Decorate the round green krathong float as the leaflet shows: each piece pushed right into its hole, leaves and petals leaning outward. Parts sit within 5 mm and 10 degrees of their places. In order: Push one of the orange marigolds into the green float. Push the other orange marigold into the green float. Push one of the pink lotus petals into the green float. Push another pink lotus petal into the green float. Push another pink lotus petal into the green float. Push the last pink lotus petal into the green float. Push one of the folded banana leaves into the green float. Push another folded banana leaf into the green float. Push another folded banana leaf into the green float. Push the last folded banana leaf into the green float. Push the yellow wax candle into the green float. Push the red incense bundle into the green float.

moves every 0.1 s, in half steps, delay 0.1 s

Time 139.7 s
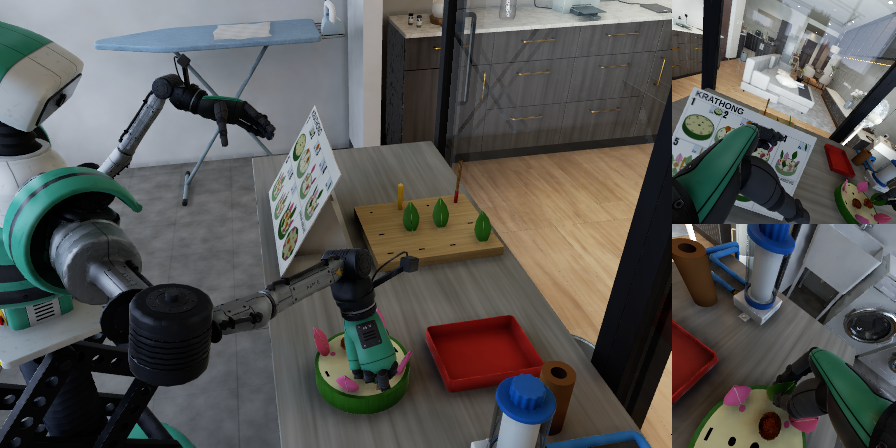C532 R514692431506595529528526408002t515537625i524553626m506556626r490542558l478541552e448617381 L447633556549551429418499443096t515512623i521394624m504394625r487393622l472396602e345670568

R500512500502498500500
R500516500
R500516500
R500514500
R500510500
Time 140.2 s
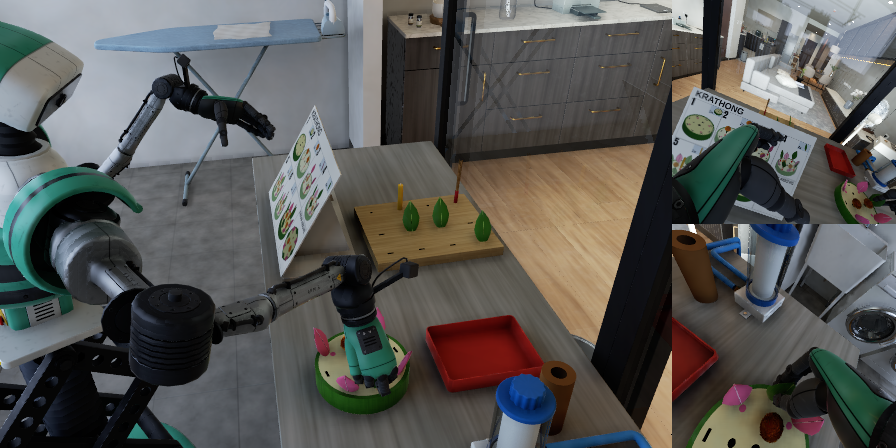C532 R514695431506595530529527408002t515537625i524553626m506556626r490542558l478541552e448618381 L447633556548551429418499443096t515512623i521394624m504394625r487393622l472396602e345670568

R500506500
hold
hold
hold
R500498500t501506498i499497499m500498499
R500496500t501500500i500501500m500500501
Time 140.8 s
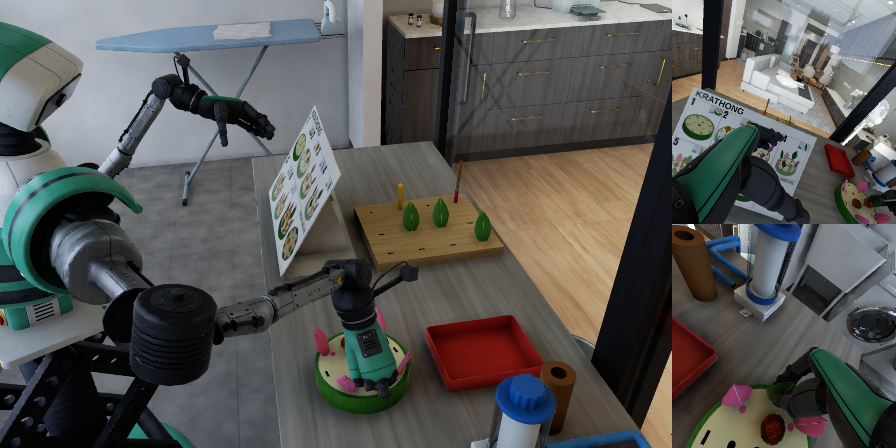C532 R514696431506595530528527408002t515537625i524553626m506556626r490542558l478541552e448618381 L447633556549551429418499443096t515512623i521394624m504394625r487393622l472396602e345670568

R500494500t500499500m500501500
R500494498t500498500i500502500m500502500
R500492498t500498500i500502500m500502499
R500486496t500497500i500503500m500503500
R503474492t500494500i499510500m500508500r500500502l500499502
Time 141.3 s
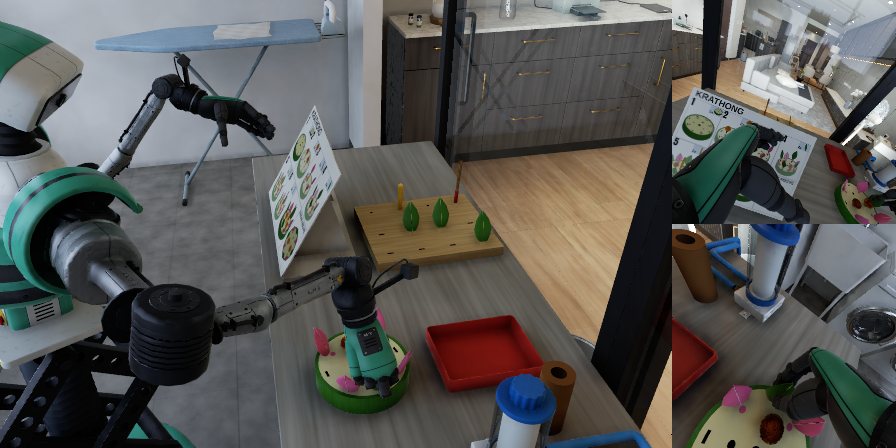C532 R514694430506595530529527408008t515534626i525556627m506558625r490542558l478541552e448617381 L447633556549551429418499443096t515512623i521394624m504394625r487393622l472396602e345670568

R507460490500496502500t500490499i499515500m500513500l501498503
R511446489498484502500t500487499i499516499m500516500r500499506l501499505
R517442487498472504500t500490499i500510499m500510500
R523456492498460506500m500504500r500499505l500500503
R524472496496450506500t500498500l500500502
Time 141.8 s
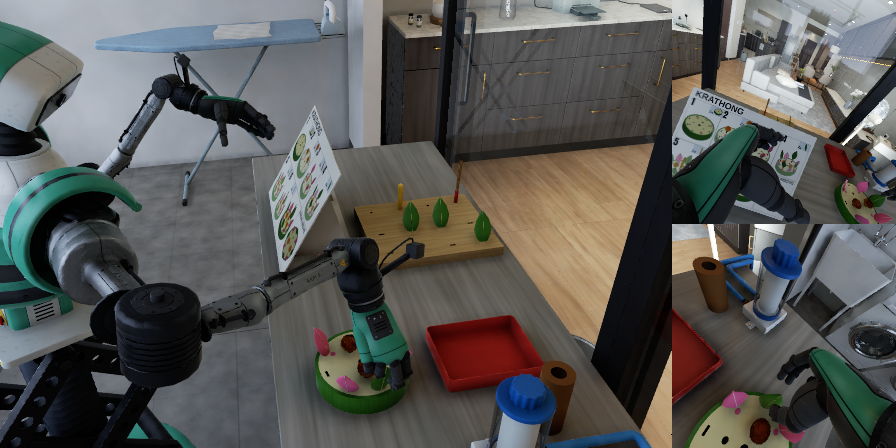C532 R518682428497596529545528415038t515520624i524573626m506574626r490541564l479539558e445615379 L447632556549551429418499443096t515512623i521394624m504394625r487393622l472396602e345670568

R524482498494446506500
R524486500494446506500r500500501l501500501
R524488502494446506500
R524490502494446504500
R524492502494446504500
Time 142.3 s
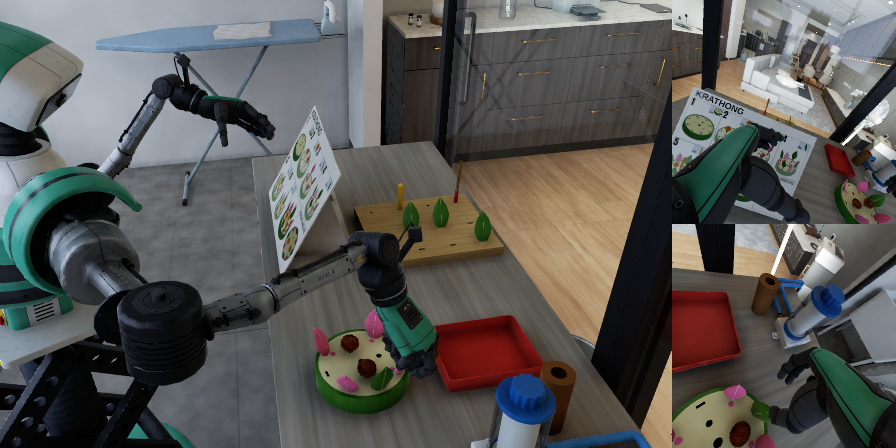C532 R524678427478596518580528447039t515520625i524573626m506574626r490540566l479539559e447616380 L447633556549551429418499443096t515512623i521394624m504394625r487393622l472396602e345670568

R524494502492446501500
R522494502492446501500
R522494504492446501500
R522496504490446499500
R522498504490446499500
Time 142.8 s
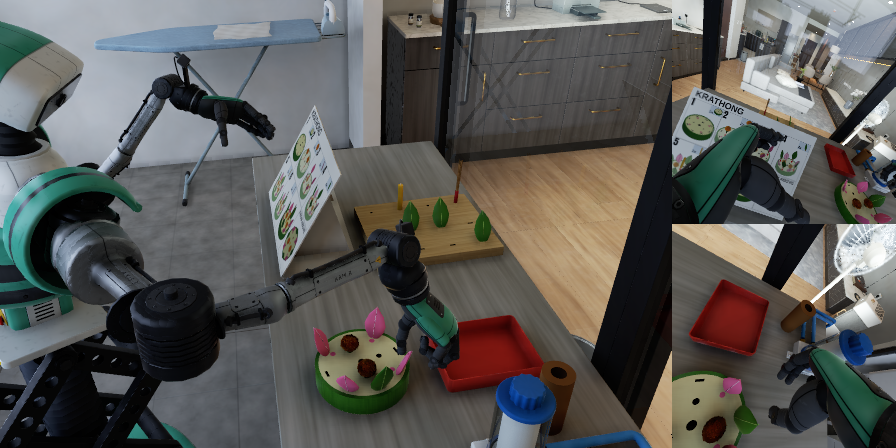C532 R530677427472596497596528491039t515520625i524573626m506574626r490540566l479539559e450617383 L447633556549551429418499443096t515512623i521394624m504394625r487393622l472396602e345670568

R522498502492446499500
R522498502492446497500
R520498501490446497500
R522498502490446495500
R522498504492446495500
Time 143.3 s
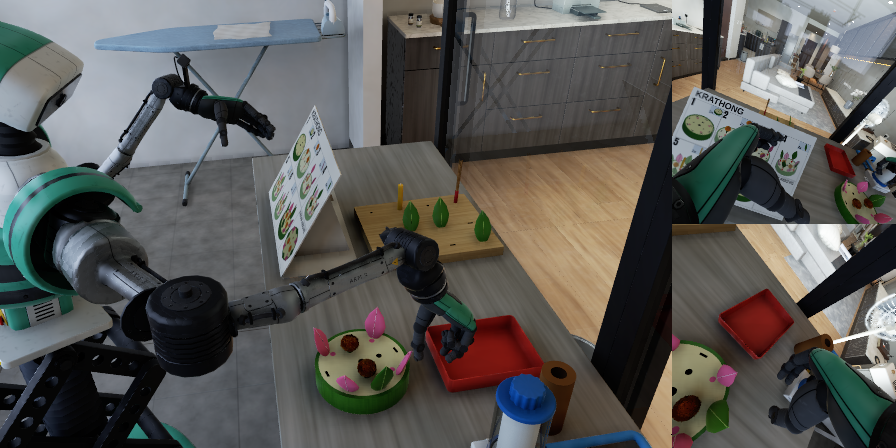C532 R537676427479595476588529537039t515520625i524573626m506574626r490540566l479539559e453619386 L447633556549551429418499443096t515512623i521394624m504394625r487393622l472396602e345670568

R522500502492446495500
R522500502492446493500
R524500502492446493500
R526502500494446494500
R530502500494448494500
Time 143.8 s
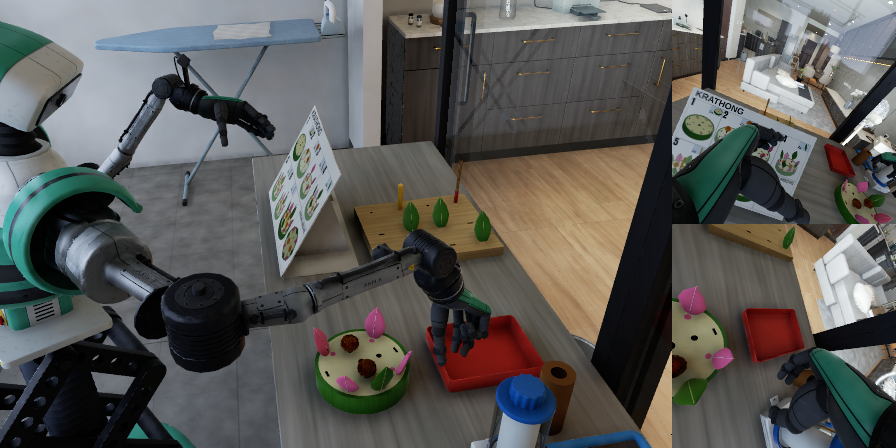C532 R544677427499594465560529575039t515520625i524573626m506574626r490540566l479539559e457621390 L447633556549551429418499443096t515512623i521394624m504394625r487393622l472396602e345670568

R532502498495456492500
R532504498496466494500
R520504499498480496500
R506500500
hold
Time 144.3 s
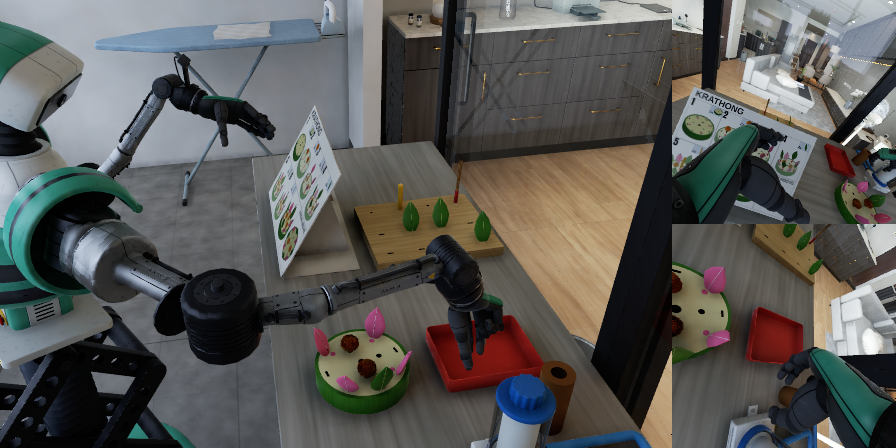C532 R551677427512592464540529587039t515520625i524573626m506574626r490540566l479539559e460623394 L447633557548551429418499443096t515512623i521394624m504394625r487393622l472396602e345670568

R500498498500500500500
hold
hold
hold
B503500507
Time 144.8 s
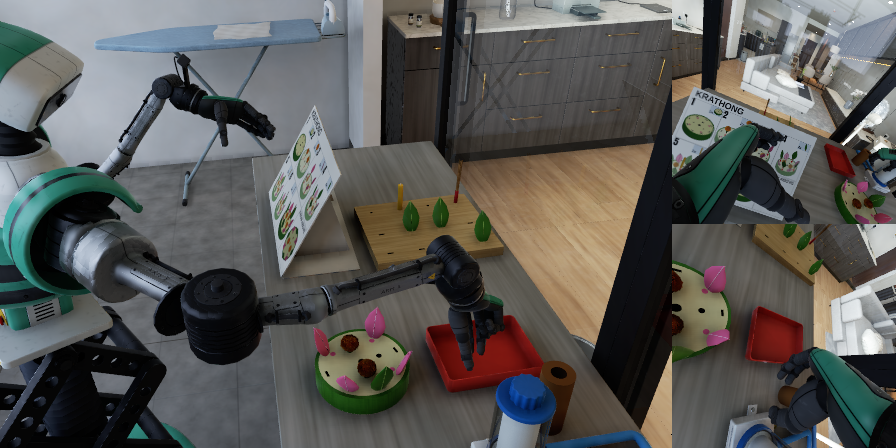C532 R551677427512592464539529587039t515520625i524573626m506574626r490540566l479539559e460623394 L447633556548551429418499443096t515512623i521394624m504394625r487393622l472396602e345670568

B509500519
R500500504 B515500532
B520500543
B524500554
B528500563
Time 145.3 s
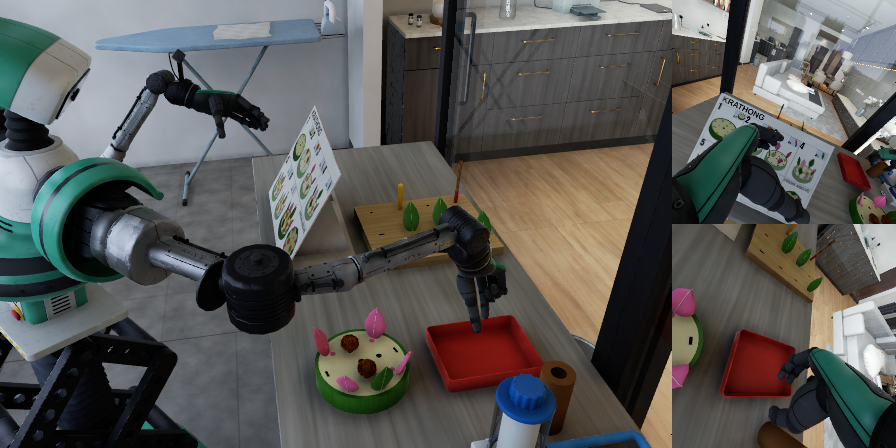C532 R561677459517593466527529592039t515520625i524573626m506574626r490540566l479539559e476623415 L441633574558551436426499432096t515512623i521394624m504394625r487393622l472396602e338670572

B531500570
B533500573
B534501574
B534501573
B532500570
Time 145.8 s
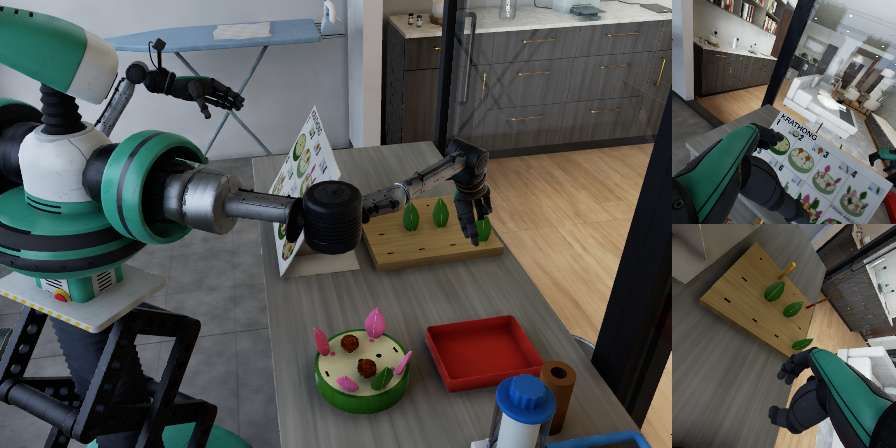C532 R569678529525593472501529596039t515520625i524573626m506574626r490540566l479539559e498623463 L422633607573551454447499415096t515512623i521394624m504394625r487393622l472396602e323670577

B528500563
B524500554
B520500544
B515500532
B508500518
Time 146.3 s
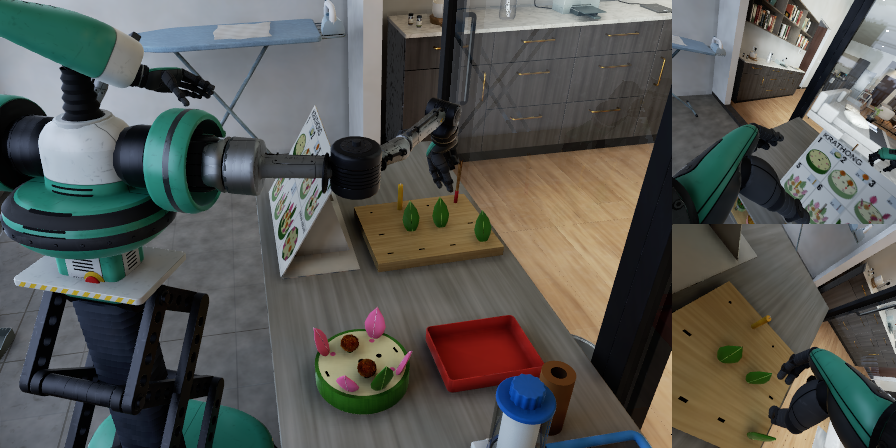C532 R563677577530592477484529594039t515520625i524573626m506574626r490540566l479539559e506623498 L404633626580551469464499407096t515512623i521394624m504394625r487393622l472396602e313670577

hold
hold
hold
hold
hold
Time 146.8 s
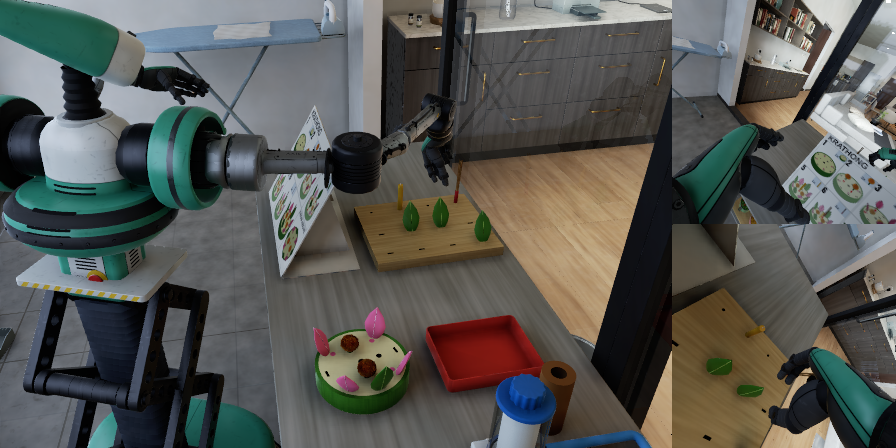C532 R562677579531592478482529594039t515520625i524573626m506574626r490540566l479539559e506623500 L403632626580551470465499406096t515512623i521394624m504394625r487393622l472396602e312670577

hold
hold
hold
R497514507
R493532515500498500500
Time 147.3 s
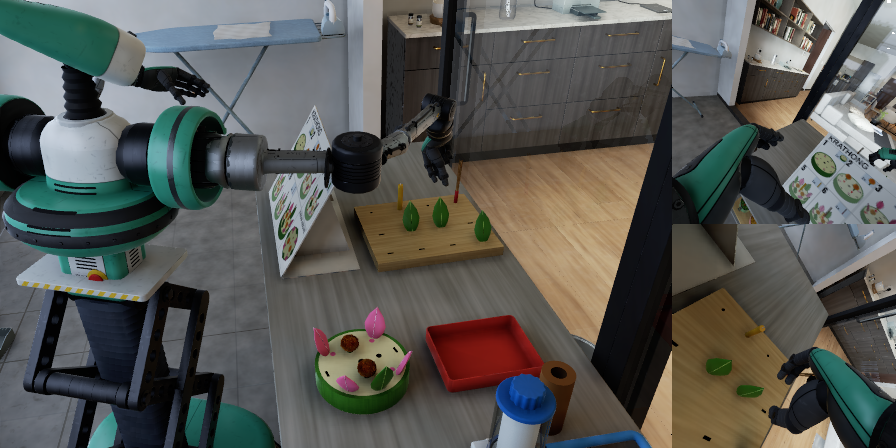C532 R562678579531592478483529594039t515520625i524573626m506574626r490540566l479539559e506623501 L403632626580551470465499406096t515512623i521394624m504394625r487393622l472396602e312670577

R494544508
R498546493
R502530488
hold
hold
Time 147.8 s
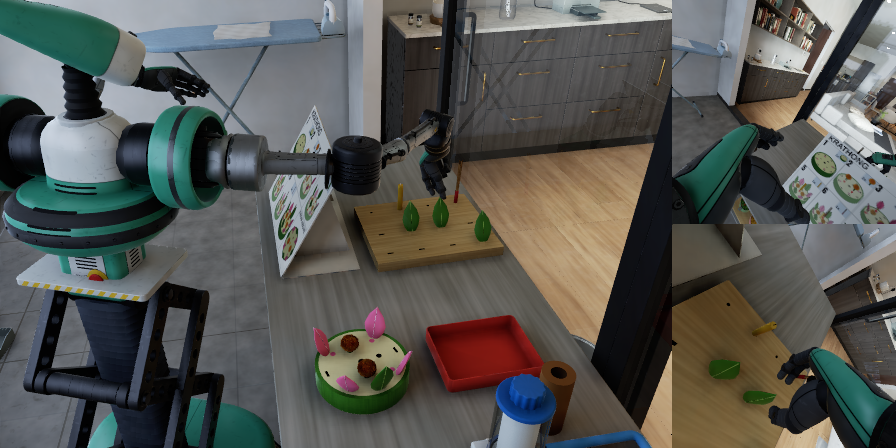C532 R562687579531592478482529594039t515520625i524573626m506574626r490540566l479539559e506624501 L403632626580551470465499406096t515512623i521394624m504394625r487393622l472396602e312670577

hold
hold
hold
R499500502
hold
hold
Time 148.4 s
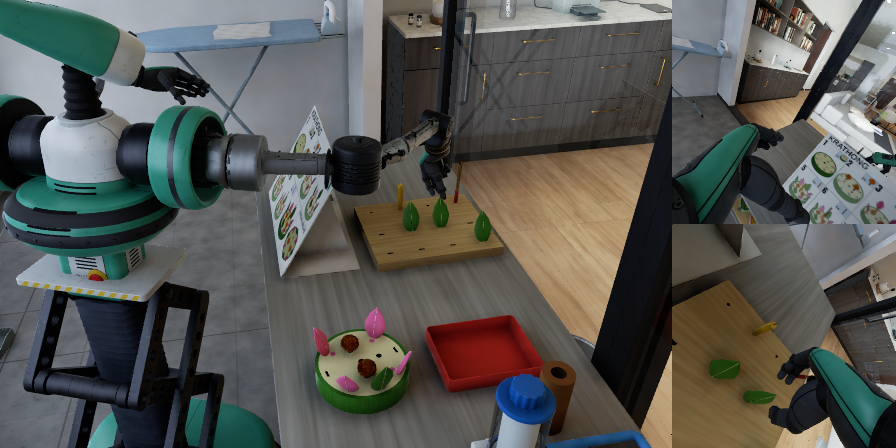C532 R561687579531592478482529594039t515520625i524573626m506574626r490540566l479539559e506625501 L403633626580551470465499406096t515512623i521394624m504394625r487393622l472396602e312670577

R499498502
hold
hold
R503516493t500506500i500494500m500494500
R509534486
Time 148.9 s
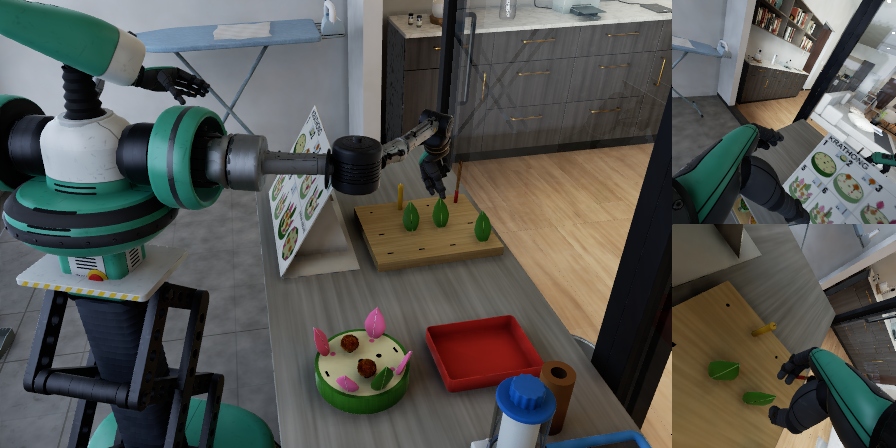C532 R561688579531592478482529594037t515521625i524573626m506573626r490540566l479539559e506625501 L403633626580551470465499406096t515512623i521394624m504394625r487393622l472396602e312670577

R510546482t500506500i500494500
R507546482t500505500i500494500m500494500
R503540484t500505500i500494500m500494500
R502530488t500505500i500494500m500494500
R499516494t500505500i500494500m500494500
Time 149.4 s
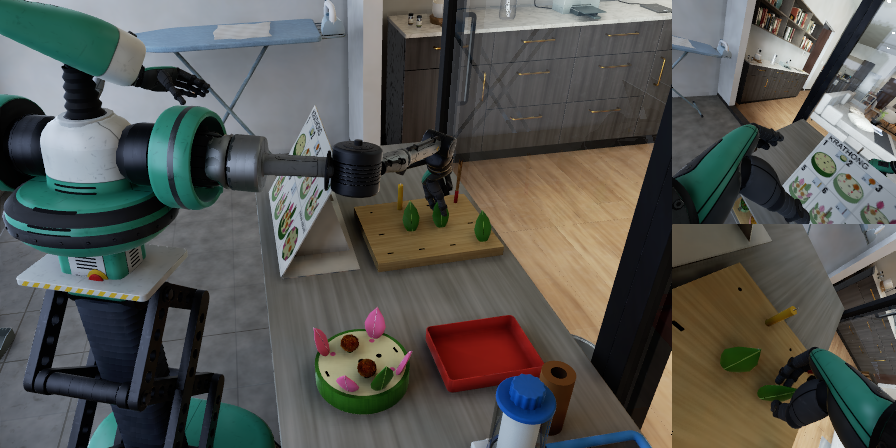C532 R563699575531592478482529594018t515529625i524562626m506563626r490540566l479539559e506626500 L403633626580551470465499406096t515512623i521394624m504394625r487393622l472396602e312670577

Rt500505500i500494500m500494500
Rt500505500i500494500m500494500
Rt500505500i500494500m500494500
Rt500506500i500494500m500494500
Rt500502499m500496499
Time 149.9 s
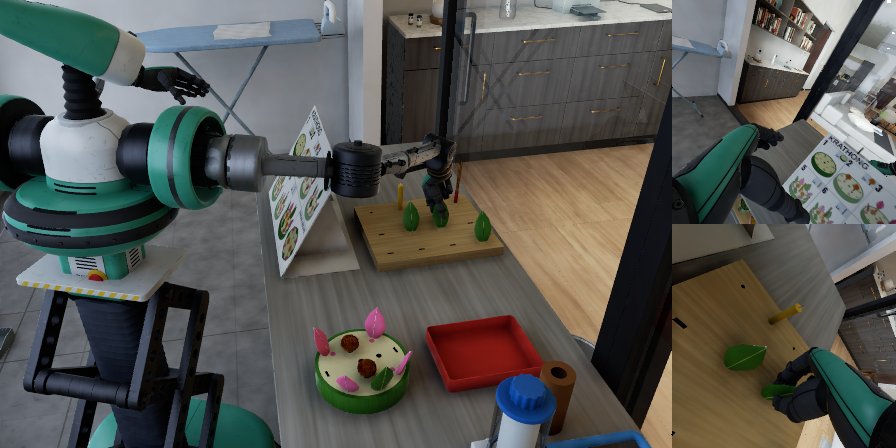C532 R563700575531592478482529594004t515535625i524554626m506554626r490540566l479539559e506626500 L403633626580551470465499406096t515512623i521394624m504394625r487393622l472396602e312670577

Rt501506498i499497498m500499498r500500499
Rt501509497i498497498m500498498r500500497l500500498
R500498500i499498498
R500488500t501509497i499495498m500497499r500500497l501500497
R500478500m500496499r500500497
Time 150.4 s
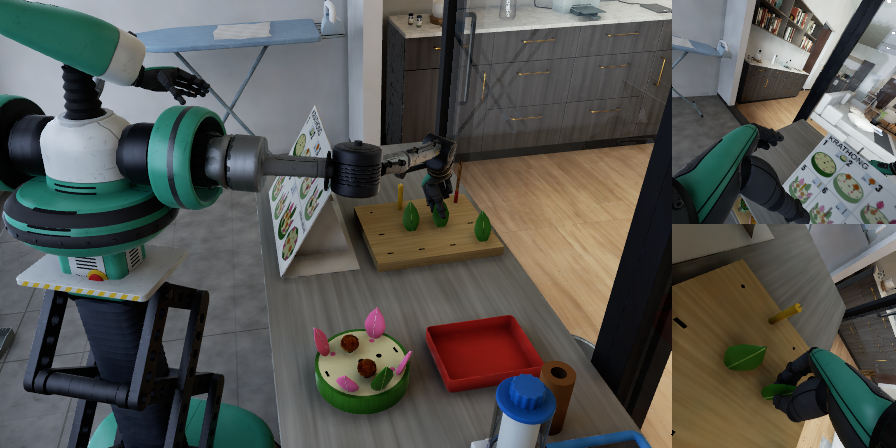C532 R563699574531592478482529594003t515537624i524554626m506554625r490540563l479539557e506626500 L403633626580551470465499406096t515512623i521394624m504394625r487393622l472396602e312670577

R500472500t501508498l501501498
R500468500498502499500r500500497l500500498
R496454502498504499500
R488436506500508500500r500501497l500500498
R471426513502518501500
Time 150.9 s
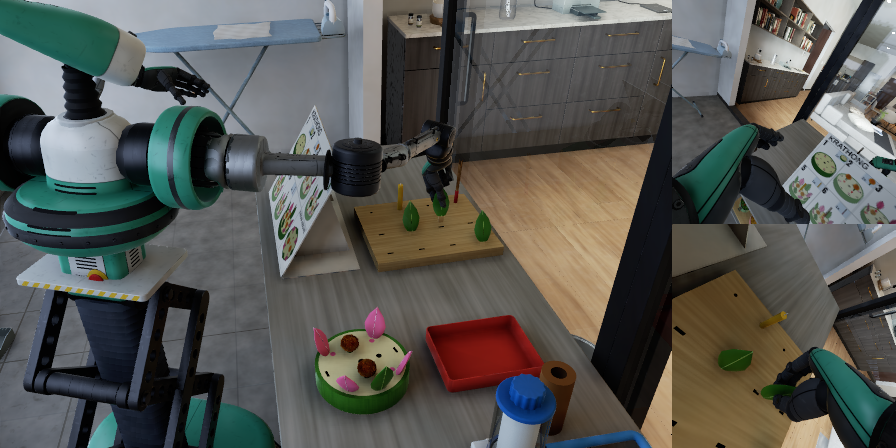C532 R562688575531592477485529594002t515536625i524554625m506554626r490540559l479539554e506623497 L403633626580551470465499406096t515512623i521394624m504394625r487393622l472396602e312670577

R455426520503526500500
R445436523503532500500r500501499l500501499
R441448525503534500500
R440458526502534501500
R440464529502534501500
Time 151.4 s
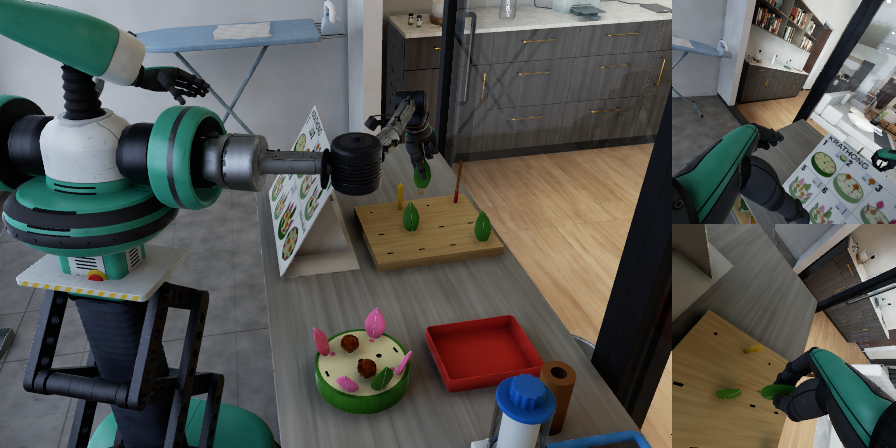C532 R547672582524593471513527595002t515536625i524554625m506554626r490542558l478541552e506620494 L403633626580551470465499406096t515512623i521394624m504394625r487393622l472396602e312670577

R438468529501536498500
R435474529501536498500
R432478530503534500500
R429482530502532501500
R436490528500526500500
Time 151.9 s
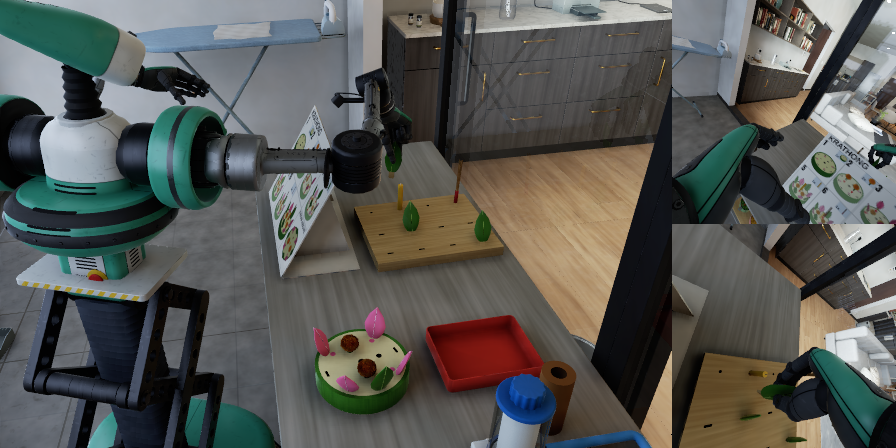C532 R529665590515593466543524587002t515536625i524554625m506554626r490542558l478541552e506622501 L403633626580551470465499406096t515512623i521394624m504394625r487393622l472396602e312670577

R446498525500518500500e499504533
R467500515500510500500
hold
hold
hold
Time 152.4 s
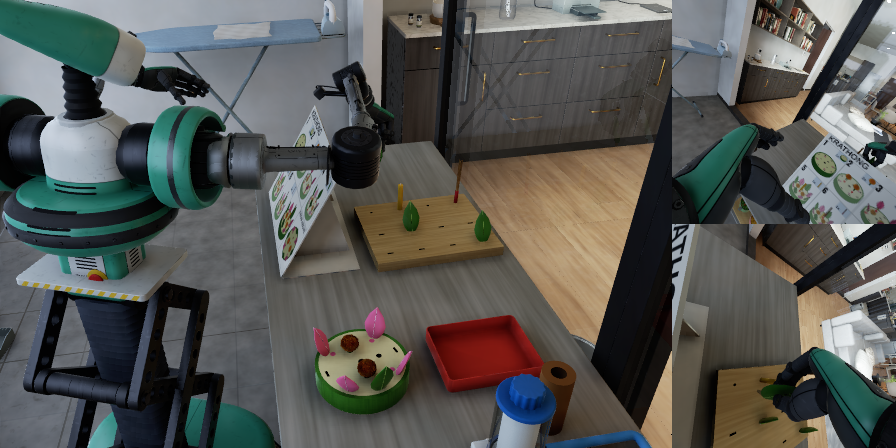C532 R522665593512593465551524582002t515536625i524554625m506554626r490542558l478541552e506623506 L403633626580551470465499406096t515512623i521394624m504394625r487393622l472396602e312670577

hold
B497500493
B492500482
B486501469
B480502457
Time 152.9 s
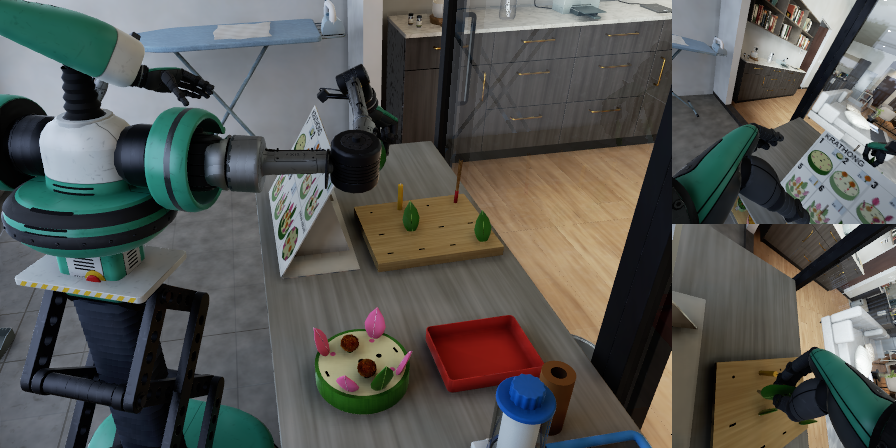C532 R525665583510593464555525580002t515536625i524554625m506554626r490542558l478541552e505623496 L409633622579551465460499408096t515512623i521394624m504394625r487393622l472396602e315670578

B475502446
B472502437
B469503431
B467504427
B466504425
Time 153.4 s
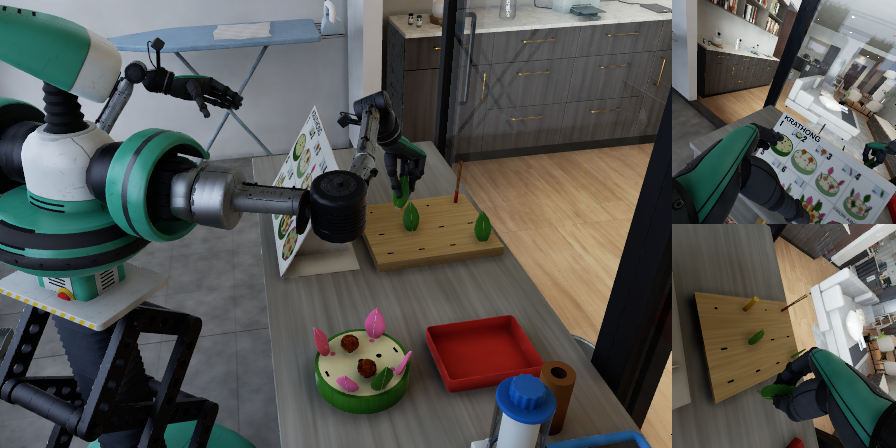C532 R534665530501593463573524564002t515536625i524554625m506554626r490542558l478541552e494623450 L430633596568551448440499420096t515512623i521394624m504394625r487393622l472396602e329670575

B466504425
B468503429
B471503435
R499500504 B474502443
B479501453
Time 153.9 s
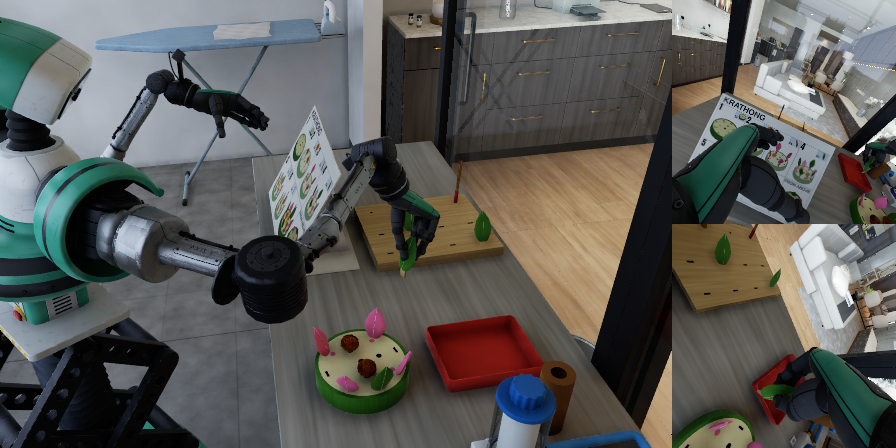C532 R529665473492593464587524544002t515536625i524554625m506554626r490542558l478541552e470623407 L445632563552551432421499438096t515512623i521394624m504394625r487393622l472396602e342670570

Rt502509497i499496499l500501500 B484501465
B490501478
hold
hold
hold
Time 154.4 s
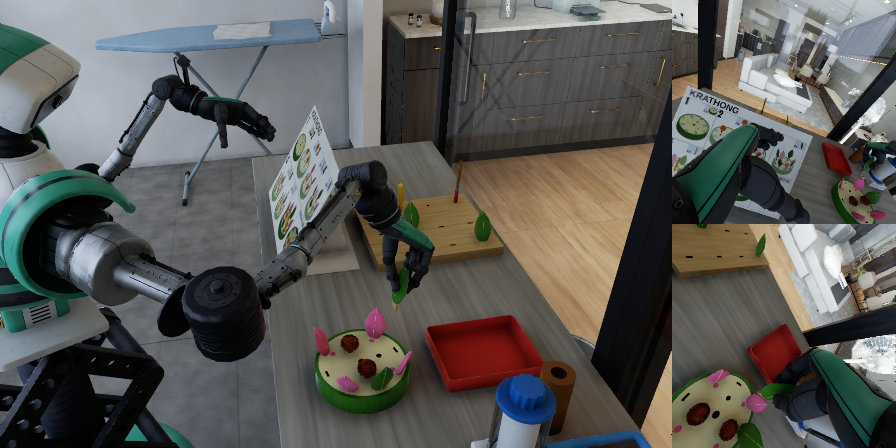C532 R525665458490593465590524537002t516537624i524554626m506554626r490542558l478542552e461623396 L448632554547551429417499444096t515512623i521394624m504394625r487393622l472396602e346670568

hold
hold
hold
hold
hold
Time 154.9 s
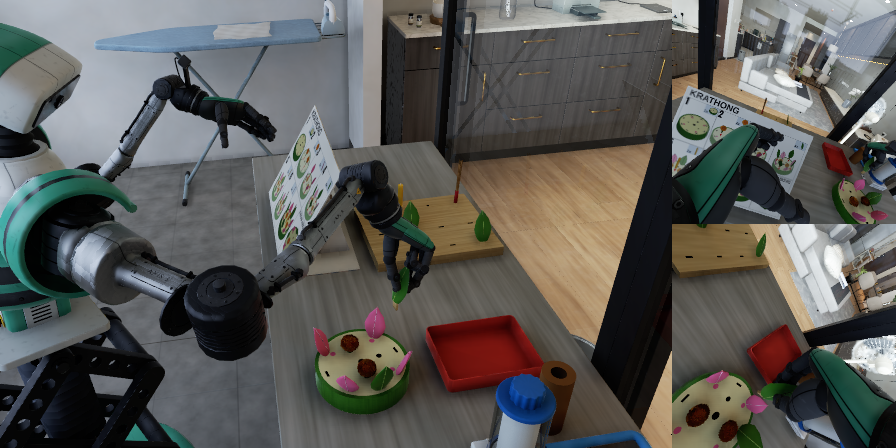C532 R525665458490593465590524537002t516537624i524554626m506554626r490542558l478542552e462623396 L448632554547551429417499444096t515512623i521394624m504394625r487393622l472396602e346670568

hold
hold
R498516500
R500536502
R500554502
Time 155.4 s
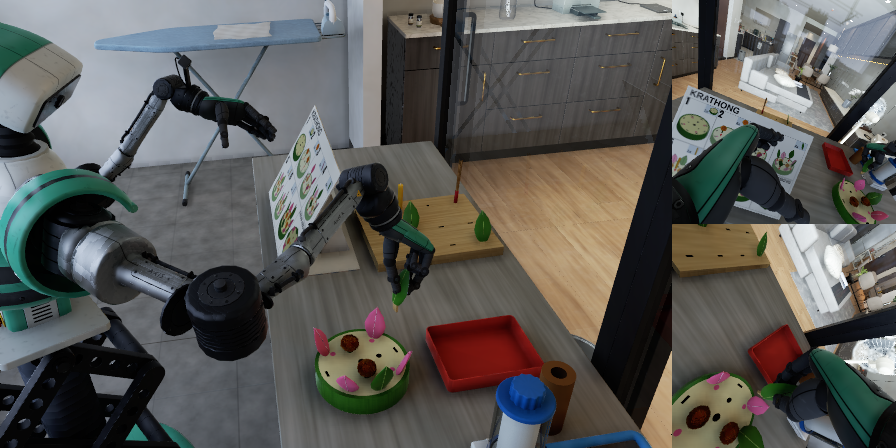C532 R525669458490593464590524537002t516537624i524554626m506554626r490542558l478542552e461624396 L448632554548551429417499444096t515512623i521394624m504394625r487393622l472396602e346670568

R500564502500498500500t500508498m499496498
R498562502
R500548500
R500526500
hold
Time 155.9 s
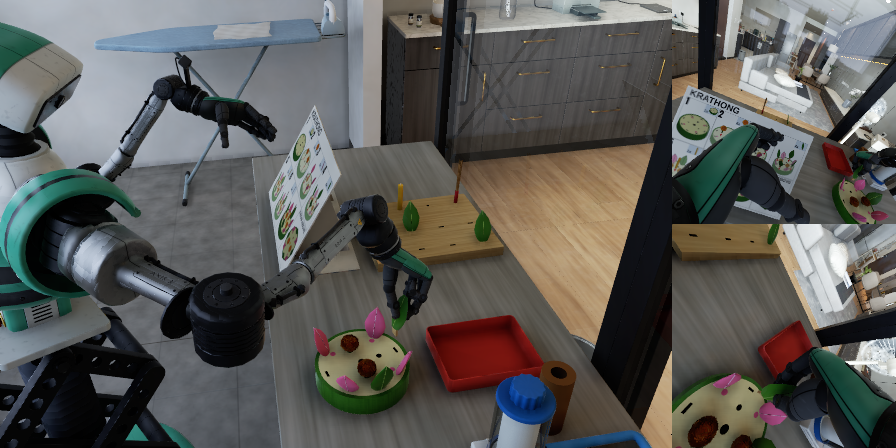C532 R525682459490593464589525538002t515537625i524554626m506554626r490542558l478542552e461626396 L448633554547551429417499444096t515512623i521394624m504394625r487393622l472396602e346670568

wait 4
R498498498
hold
hold
R500500500
hold
R500502500
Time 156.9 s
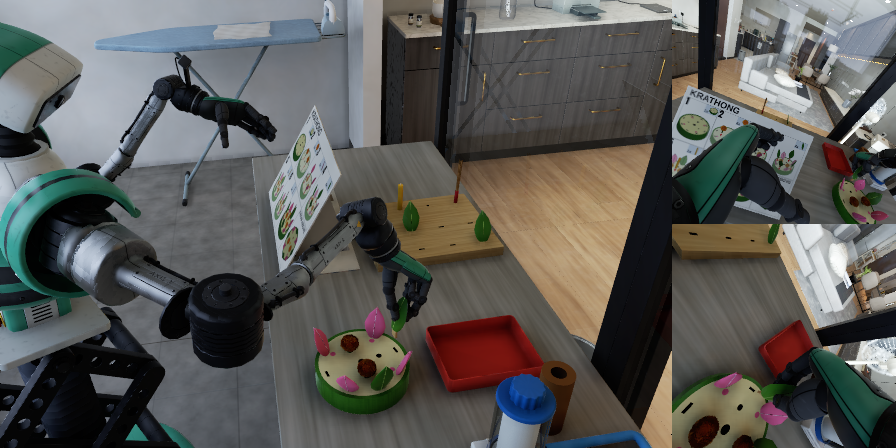C532 R525682458490593464589524538002t515537625i524554626m506554626r490542558l478542552e461626396 L448633554547551429417499444096t515512623i521394624m504394625r487393622l472396602e346670568

R502516498502496500500
R502532496504492500500
R502536498
R502530498
R500518500500498500500
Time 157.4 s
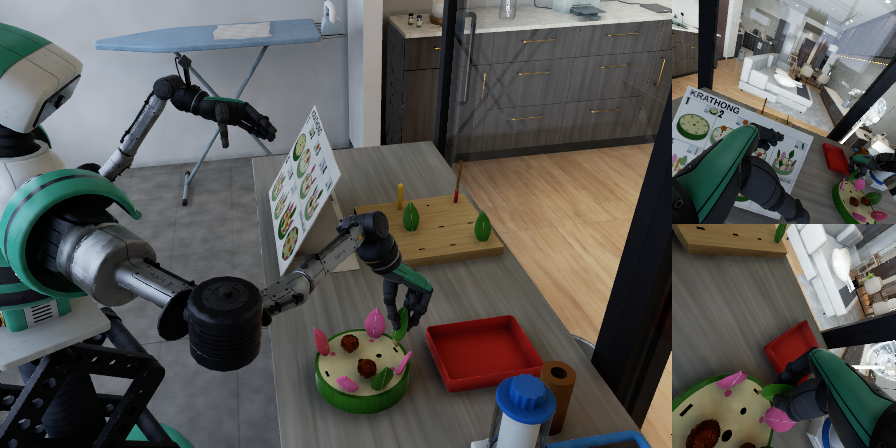C532 R525690458491593466588524542002t515537625i524554626m506554626r490542558l478542552e461627395 L448633554547551429417499444096t515512623i521394624m504394625r487393622l472396602e346670568

hold
hold
hold
R500500500
R500502500500502500500
R500506502
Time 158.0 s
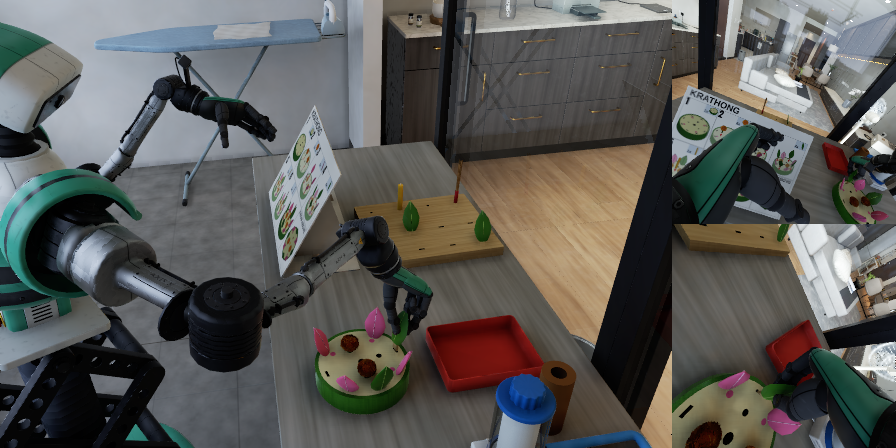C532 R525691458491593465588524542002t515537625i524554626m506554626r490542558l478542552e461627395 L448633554547551429417499444096t515512623i521394624m504394625r487393622l472396602e346670568

R500508500
R500506500
hold
hold
hold
R500506500
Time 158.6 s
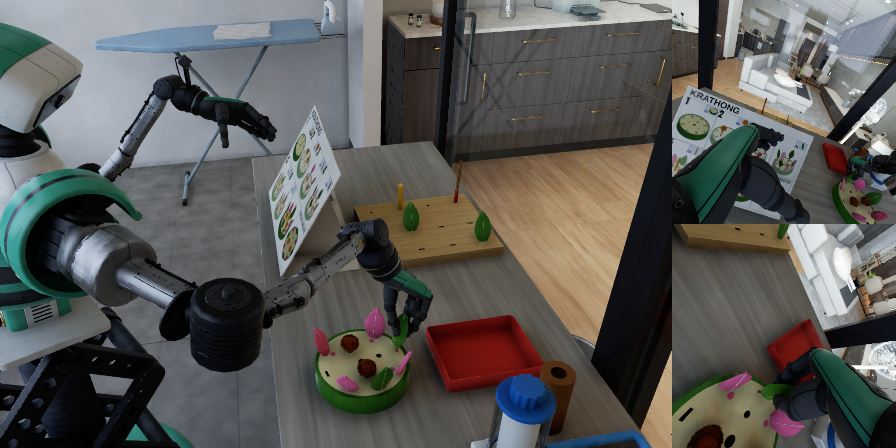C532 R525692458491593465588524542002t515537625i524554626m506554626r490542558l478542552e461628396 L448633554547551429417499444096t515512623i521394624m504394625r487393622l472396602e346670568

R500512500500500502500
R500516500
R500514500
R498512498
R498512498
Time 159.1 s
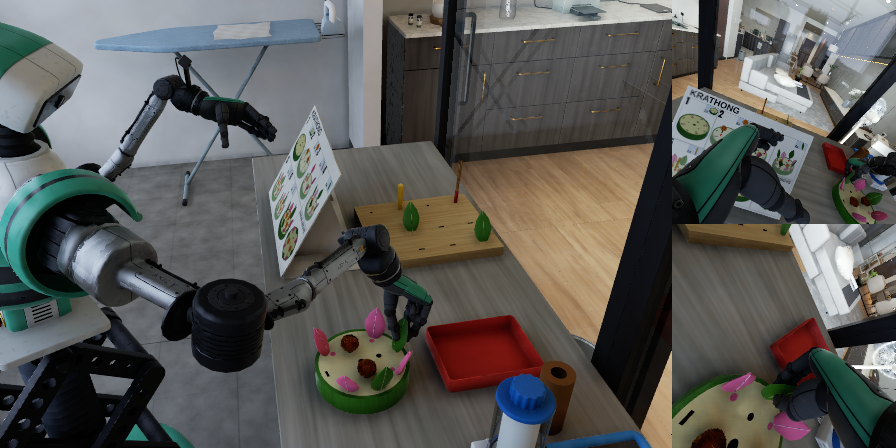C532 R525696458490593465587525542002t515537625i524554626m506554626r490542558l478542552e461629396 L448633554547551429417499444096t515512623i521394624m504394625r487393622l472396602e346670568

hold
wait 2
R500500500t500506498m500498499
R500496500t500502500i500499500m500499500
R500494500t500499500i500501500m500501500
R502494500t500499500i500502500m500501500
